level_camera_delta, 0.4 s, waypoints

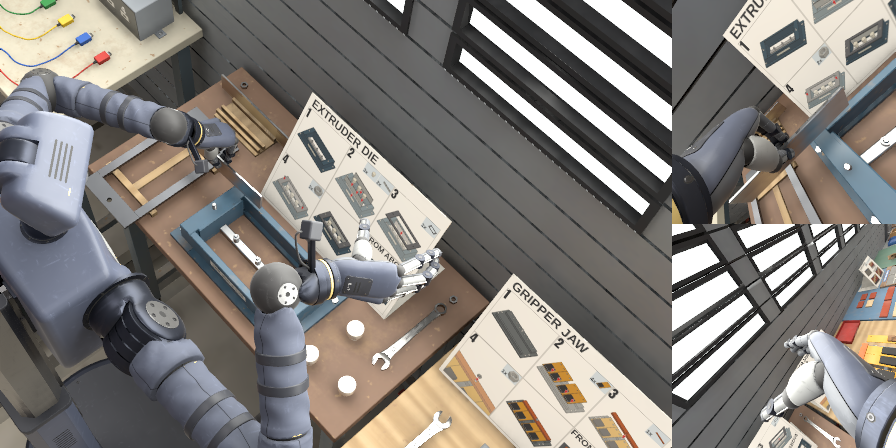R 164 1198 652, 44 40 80, 88 -3 -47, 96, tips 15 -12 123, 21 106 124, 4 106 125, -13 107 122, -28 104 102. L -157 1691 1108, -3 100 3, -85 -1 -53, 0, tips 17 -39 124, 21 -55 127, 5 -52 125, -13 -47 122, -28 -49 109. Base. Camera 2677, 5 87 49, 100 -6 0

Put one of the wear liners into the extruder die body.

R500500498500500500500t500500500i500500500m500500500r500500500l500500500 L586493375502500502501t502464480i498527487m500507496r502505497l500500500 B500500500
